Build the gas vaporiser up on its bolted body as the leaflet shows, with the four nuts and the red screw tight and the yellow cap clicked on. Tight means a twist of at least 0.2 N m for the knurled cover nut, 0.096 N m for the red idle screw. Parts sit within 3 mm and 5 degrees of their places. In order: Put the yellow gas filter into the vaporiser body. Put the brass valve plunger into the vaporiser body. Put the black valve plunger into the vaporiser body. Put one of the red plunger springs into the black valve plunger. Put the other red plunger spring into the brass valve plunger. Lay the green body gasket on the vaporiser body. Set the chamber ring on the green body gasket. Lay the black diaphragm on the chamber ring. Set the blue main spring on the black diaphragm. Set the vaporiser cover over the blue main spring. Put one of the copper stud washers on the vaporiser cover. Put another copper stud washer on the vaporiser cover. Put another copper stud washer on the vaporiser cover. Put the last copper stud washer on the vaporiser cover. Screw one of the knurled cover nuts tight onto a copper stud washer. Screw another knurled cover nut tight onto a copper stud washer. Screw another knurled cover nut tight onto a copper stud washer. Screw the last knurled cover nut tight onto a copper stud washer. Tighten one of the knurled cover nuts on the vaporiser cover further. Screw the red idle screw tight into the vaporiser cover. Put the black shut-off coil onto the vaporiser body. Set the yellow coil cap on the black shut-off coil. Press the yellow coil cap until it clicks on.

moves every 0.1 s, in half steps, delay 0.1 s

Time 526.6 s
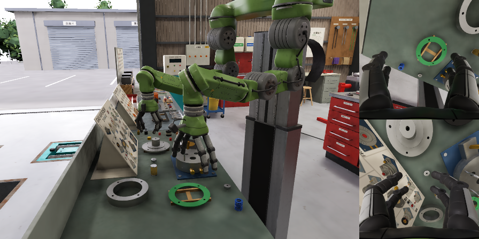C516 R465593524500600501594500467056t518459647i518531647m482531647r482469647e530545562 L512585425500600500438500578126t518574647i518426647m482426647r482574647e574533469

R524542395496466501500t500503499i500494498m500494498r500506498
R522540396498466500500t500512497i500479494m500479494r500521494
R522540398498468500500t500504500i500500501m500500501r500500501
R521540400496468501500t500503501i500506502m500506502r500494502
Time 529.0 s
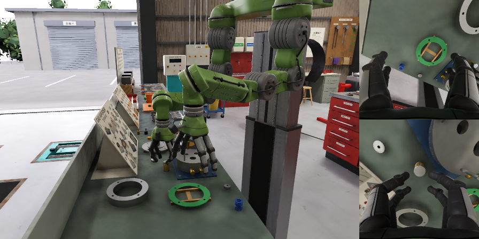C516 R483614490500600500591500459038t518473647i518527647m482527647r482473647e534554550 L512585425500600500438499578126t518574647i518426647m482426647r482574647e575533469

R503528504
R502530502
R502524500
R502512500
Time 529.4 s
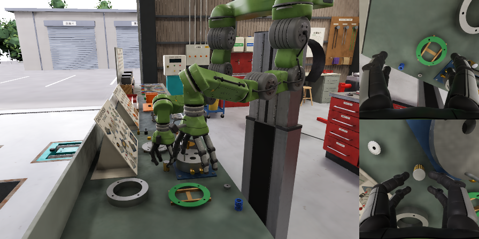C516 R484619491500600500591500459038t518473647i518527647m482527647r482473647e534555550 L512585425500600500438500578126t518574647i518426647m482426647r482574647e575533469

hold
R503498504
hold
hold
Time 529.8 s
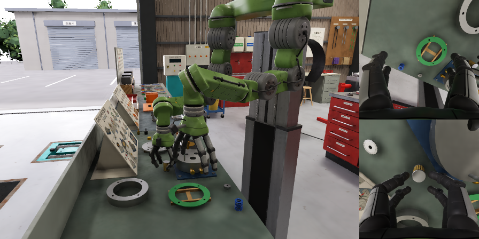C516 R484621491500600500591500459038t518473647i518527647m482527647r482473647e534555550 L512585425500600500438500578126t518574647i518426647m482426647r482574647e575533469

hold
hold
R500498502
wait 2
R503498504
hold
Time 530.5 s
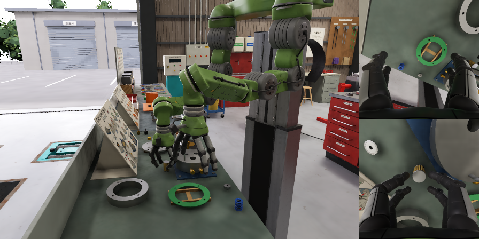C516 R484620491500600500591500459038t518473647i518527647m482527647r482473647e534555550 L512585425500600500438500578126t518574647i518426647m482426647r482574647e575533469

Rt500505500i500495500m500495500r500505500
hold
Rt500505500i500495500m500495500r500505500
Rt500505500i500495500m500495500r500505500
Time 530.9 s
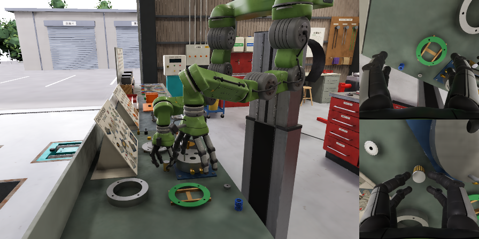C516 R484620491500600500591500459031t518477647i518523647m482523647r482476647e534556550 L512585425500600500438500578126t518574647i518426647m482426647r482574647e575533469

Rt500505500i500495500m500495500r500505500
Rt500501500i500499500m500495500r500505500
Rm500495500r500505500
Rt500500499m500495500r500505500
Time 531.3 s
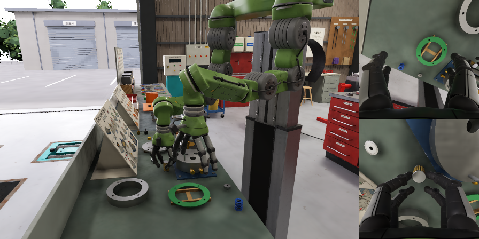C516 R484620491500600500591500459025t518480647i518521647m482518647r482482647e534555550 L512585425500600500438500578126t518574647i518426647m482426647r482574647e575533469

Rm500495500r500505500
Rm500494500r500505500
Rm500494500r500505500
Rm500494500r500506500
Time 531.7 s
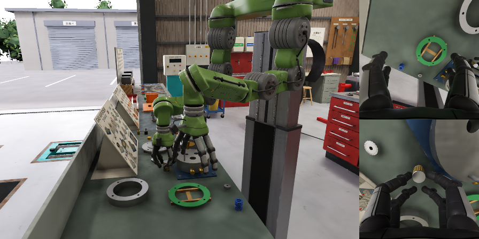C516 R484620491500600500591500459026t518479646i518521647m482512647r482488647e534555550 L512585425500600500438500578126t518574647i518426647m482426647r482574647e575533469

Rm500494500r500506500
Ri500497499m500498499r500502499
Rt500504499i500492498m500494497r500505497
Rt500508497i500487495m500490494r500510494
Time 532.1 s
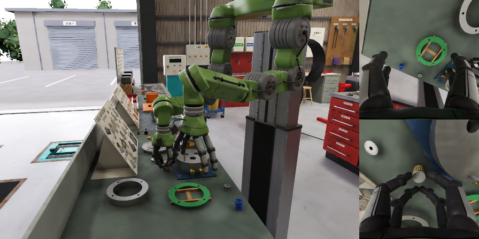C516 R484620491500600500591500459026t518479646i518521647m482507647r482493647e534555550 L512585425500600500438500578126t518574647i518426647m482426647r482574647e575533469

Rt500510497i500486495m500488494r500512494
hold
R500486502
R500464502
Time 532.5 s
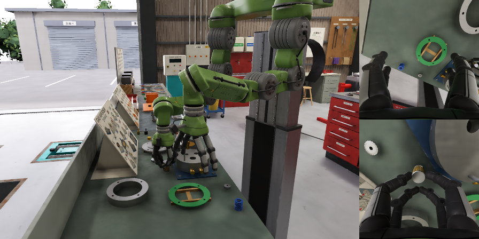C516 R484620491500600500591500459023t518480646i518519646m482505646r482494646e534556550 L512585425500600500438500578126t518574647i518426647m482426647r482574647e575533469

R500438502500494500500
R502418502500482500500
R514410507500474498500
R532412518500470498500
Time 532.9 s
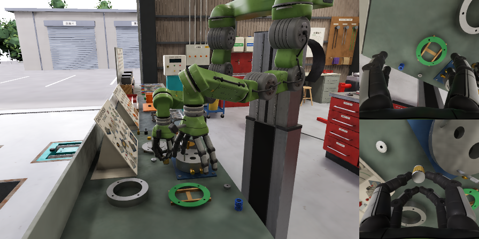C516 R484609491499600500593500464023t518480646i518519646m482505646r482494646e534553550 L512585425500600500438500578126t518574647i518426647m482426647r482574647e575533469

R555434530502468500500
R577464538502468500500
R591490527502468500500
R596498501502468498500
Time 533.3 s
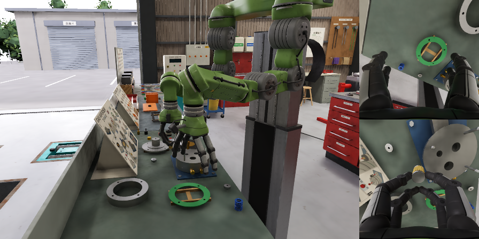C516 R494596496499600499599500485023t518480646i518519646m482505646r482494646e540550556 L512585425500600501438499578126t518574647i518426647m482426647r482574647e575533469

R593506475502468498500
R582516461502470498500
R558528466502474500500
R531536482500482498500
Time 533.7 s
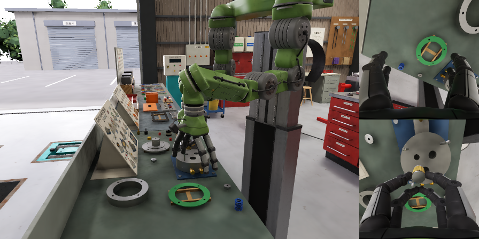C516 R512597493500600500600500507023t518480646i518519646m482505646r482494646e547551560 L512585425500600500438500578126t518574647i518426647m482426647r482574647e574533469

R509534496
R501518504
R501504506498500500500
hold
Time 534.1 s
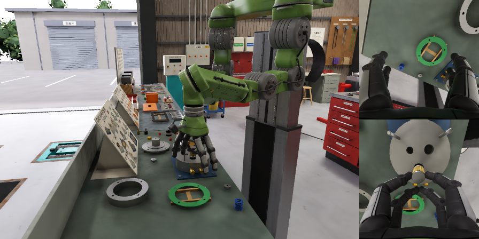C516 R516603490501600500599499515023t518480646i518519646m482505646r482494646e548553559 L512585425500600500438499578126t518574647i518426647m482426647r482574647e574533469

hold
R500502502t500505498i500494498m500494497r500506497
R498508502t500499500i500499500m500499500r500501500
R501508504i500501500m500501500r500499500
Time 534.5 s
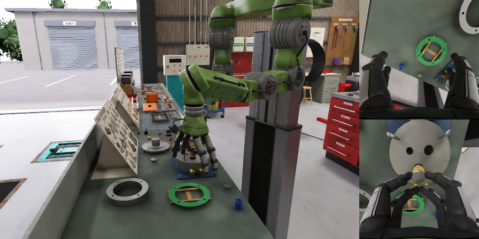C516 R516604490500600500599500515023t518480646i518519646m482505646r482494646e548554560 L512585425500600500438500578126t518574647i518426647m482426647r482574647e574533469

R501508504
R500508502
R502512502
R502518502
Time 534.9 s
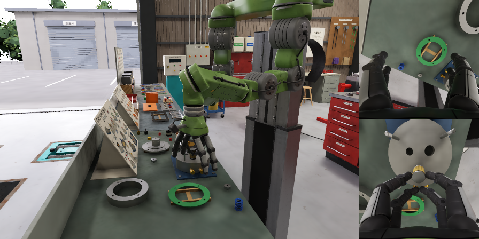C516 R516606490500600500599500515026t518478646i518521647m482507646r482492646e548554560 L512585425500600500438500578126t518574647i518426647m482426647r482574647e574533469

R502524502
R500526502
R501524504
R502514502
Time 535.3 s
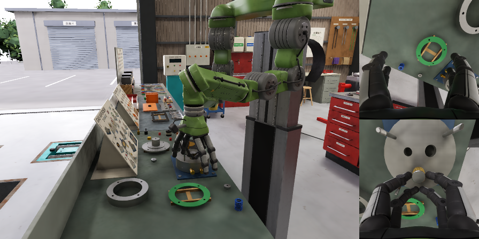C516 R516610490500600500599500515026t518478646i518521647m482507646r482492646e548556560 L512585425500600500438500578126t518574647i518426647m482426647r482574647e574533469

Ri500498500
R502500502
hold
hold
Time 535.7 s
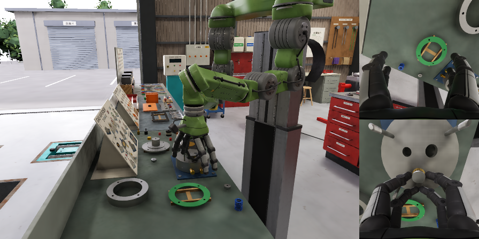C516 R516612490500600500599500515026t518478646i518520647m482507646r482492646e548557560 L512585425500600500438500578126t518574647i518426647m482426647r482574647e574533469

Ri500499500
Rt500495499i500505499m500506500r500494500
Rt500489499i500511499m500517500r500483500
Rt500490500i500513500m500519501r500482501
R500498502500498500500t500496501i500507501m500515501
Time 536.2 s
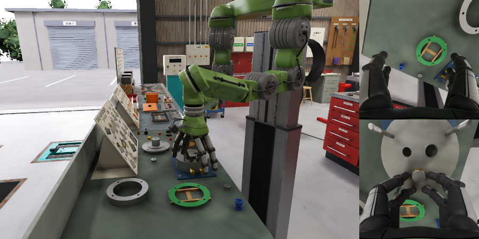C516 R516612490500600500599500515040t518471646i518527646m482516646r482483646e548557560 L512585425500600500438500578126t518574647i518426647m482426647r482574647e574533469

R500490502t500502501i500500501m500510501r500491501
R500476502500500500500t500504500i500496500m500507500r500494500
R500460502500502502500t500504500i500496500m500502500r500498500
R502452502m500499500r500501500
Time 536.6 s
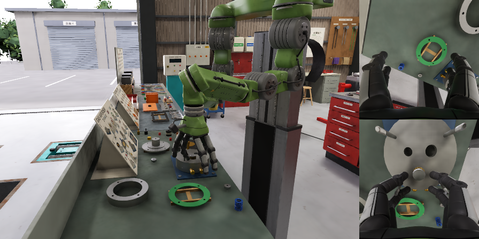C516 R516609490500600500599500515041t518471647i518529647m482529647r482471647e548556560 L512585425500600500438499578126t518574647i518426647m482426647r482574647e574533469

R502460502m500498500
Rm500498500
hold
hold
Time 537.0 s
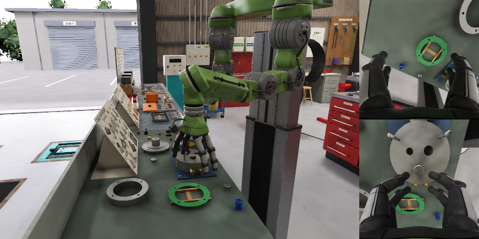C516 R516603491500600500599500515038t518473647i518527647m482527647r482473647e548554560 L512585425500600500438499578126t518574647i518426647m482426647r482574647e574533469

R500498502
R499480504500502500500t500505500i500495500m500495500r500505500
R496446509500506500500
R485432525500510500500t500505500i500495500m500495500r500505500
R466444554500512500500t500503499i500495499m500495499r500505499
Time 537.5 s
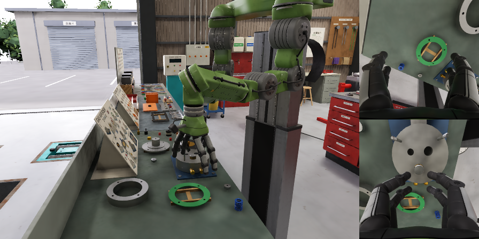C516 R515598491500600500599500513031t518477647i518524647m482524647r482476647e548552560 L512585425500600500438499578126t518574647i518426647m482426647r482574647e574533469

R450472577500512500500t500501500i500498500m500498500r500502500
R441496591500512500500
R432512589502512500500m500501500
R422516581502512500500
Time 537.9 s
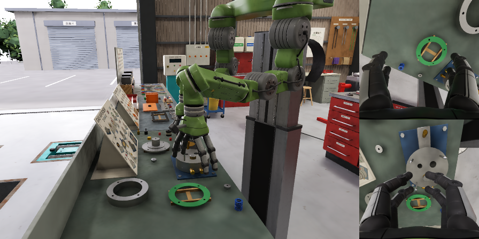C516 R506591504500600499600500505025t518479646i518521646m482521647r482479647e549549566 L512585425500600501438499578126t518574647i518426647m482426647r482574647e574533469

R413516566502512500500e482496502
R403516554502514502500e467494490
R405514556500514502500
R414514570500512502500
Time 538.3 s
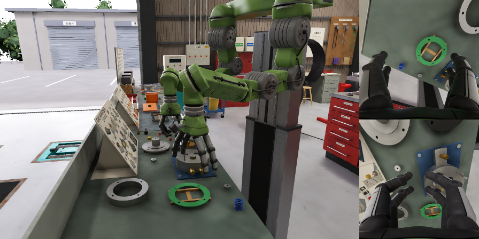C516 R489595518501600500600499496025t518479647i518521646m482521646r482479647e545549568 L512585425500600500438499578126t518574647i518426647m482426647r482574647e574532469

R430514587500512502500
R442514597500512502500
R453514603500512502500
R460516608502514502500
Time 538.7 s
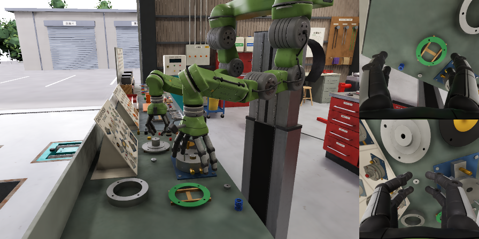C516 R473598534501600499599499487025t518479647i518521646m482521646r482479647e541549569 L512585425500600500438499578126t518574647i518426647m482426647r482574647e575533469

R467518609502514502500
R471516610502512502500
R470516608502512502500
R464518605502512502500
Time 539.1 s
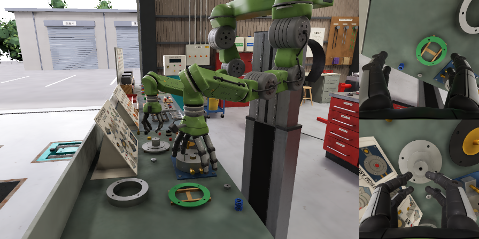C516 R465601557500600499598499478025t518479647i518521646m482521646r482479647e540550573 L512585425500600500438499578126t518574647i518426647m482426647r482574647e574533469

R455518603500512502500
R447516600500512502500
R442516597502514500500
R438516596502514500500
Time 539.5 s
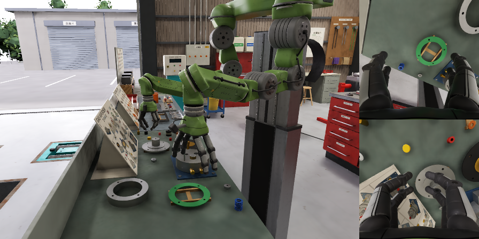C516 R456605577500600499595499470025t518479647i518521646m482521646r482479647e533551577 L512585425500600500438499578126t518574647i518426647m482426647r482574647e575533469

R437514594502512502500
R437514592503512504500
R439514592503512504500
R441514591500512502500
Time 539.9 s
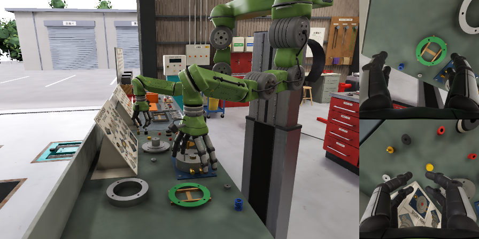C516 R443609597501600499592499461025t518479647i518521646m482521646r482479647e519548584 L512585425500600500438500578126t518574647i518426647m482426647r482574647e575533469

R452518575500510502500
R469526547500508502500
R486526523503506504500
R495512507
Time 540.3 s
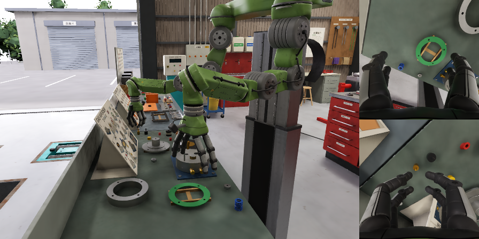C516 R433613612501600499589498455025t518479647i518521646m482521646r482479647e507544591 L512585425500600500438500578126t518574647i518426647m482426647r482574647e575533469

hold
R504498497
hold
hold
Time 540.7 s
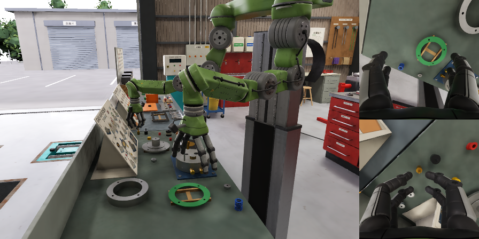C516 R432615613500600500589500453025t518479647i518521646m482521646r482479647e506544591 L512585425500600500438500578126t518574647i518426647m482426647r482574647e575533469

R500520500
R500542500
R504546499
R502532500500500500500
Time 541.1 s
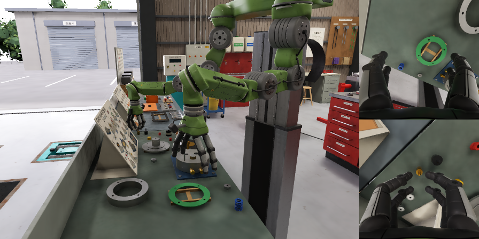C516 R432620613500600500589500453025t518479647i518521646m482521646r482479647e506545592 L512585425500600500438500578126t518574647i518426647m482426647r482574647e575533469

R502518500
hold
hold
R504496499
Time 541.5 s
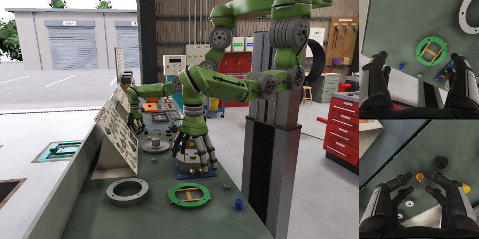C516 R432625613501600500589499454025t518479647i518521646m482521646r482479647e504546592 L512585425500600500438500578126t518574647i518426647m482426647r482574647e575533469

Rt500503500i500498500m500498500r500503500
Rt500505500i500495500m500496500r500505500
R502498498t500505500m500496500r500505500
Rt500505500i500495500m500495500r500505500
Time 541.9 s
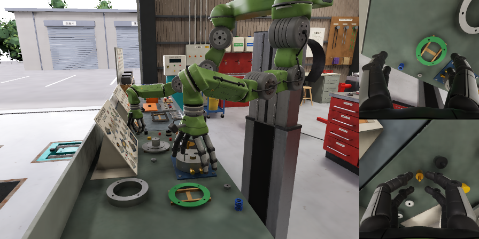C516 R432625613500600500589500453021t518482647i518519647m482520646r482482647e505546592 L512585425500600500438500578126t518574647i518426647m482426647r482574647e575533469

Rt500505500i500495500m500496500r500505500
Rt500505500i500495500m500495500r500505500
Rt500499500i500500499m500495500r500505500
Rt500499499i500500499m500495500r500505500
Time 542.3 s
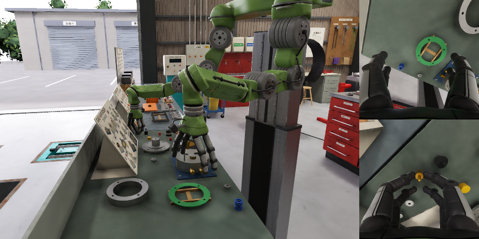C516 R432625613500600500589500453013t518486647i518515647m482514646r482488647e505546592 L512585425500600500438500578126t518574647i518426647m482426647r482574647e575533469

Rm500495500r500505500
Rm500495500r500506500
Rm500495500
Ri500498500m500499500r500502499
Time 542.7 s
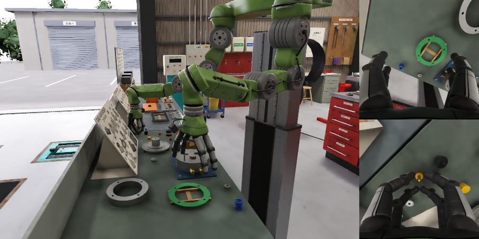C516 R432625613500600500589500453015t518485646i518516647m482508647r482493647e505546592 L512585425500600500438500578126t518574647i518426647m482426647r482574647e575533469

Rt500504499i500493498m500494497r500506497
Rt500508497i500488496m500489494r500511494
R504494497t500509496i500487494m500487493r500513493
R509474492i500488495m500488494
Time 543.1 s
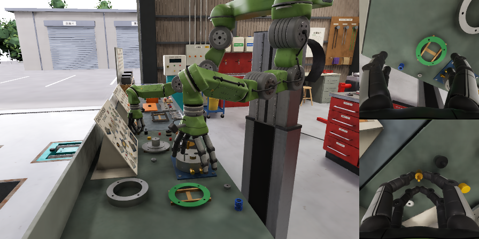C516 R432625613500600500589500453011t518486646i518514646m482507646r482495646e505546592 L512585425500600500438500578126t518574647i518426647m482426647r482574647e575533469

R516454480500502500500t500509497r500513494
R535452450500508500500
R554462422500514500500
R565470406500518500500
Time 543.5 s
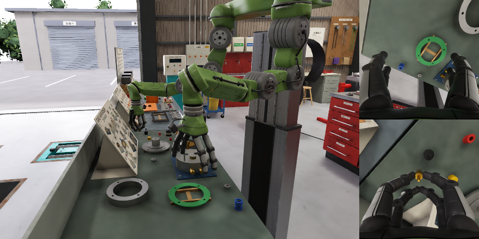C516 R436617606500600500587500450011t518487646i518513646m482506646r482495646e510547589 L512585425500600500438500578126t518574647i518426647m482426647r482574647e575533469

R566470403500518500500
R566472403498518498500
R565474406498518498500
R565474406500520498500
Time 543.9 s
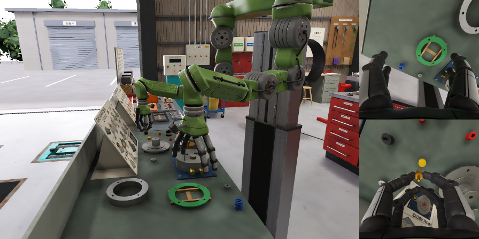C516 R450611587499600500580501439011t518487646i518514646m482506646r482495646e525553580 L512585425500600500438500578126t518574647i518426647m482426647r482574647e574533469

R564474404500520498500
R560474400498518498500
R555474397498518498500
R544472393498518498500
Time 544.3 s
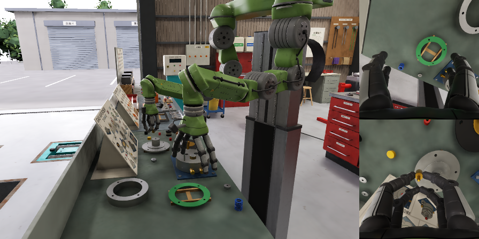C516 R462606567499600500571501429011t518487646i518513646m482506646r482495646e538555575 L512585425500600500438500578126t518574647i518426647m482426647r482574647e574533469

R535472391500518498500
R533474389499518496500e498484478 Le498502498
R535474391498520498500e495486476
R544474393498520498500e500492478
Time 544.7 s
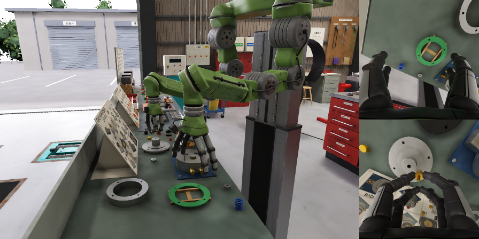C516 R469600545500600501561501421011t518487646i518513646m482506646r482495646e540554571 L512585425500600500438500578126t518574647i518426647m482426647r482574647e574533469

R553476398498518498500e502498477
R567474407498518500500e511498484
R580474419498518500500e520496490 Le498502498
R593474433498518498500
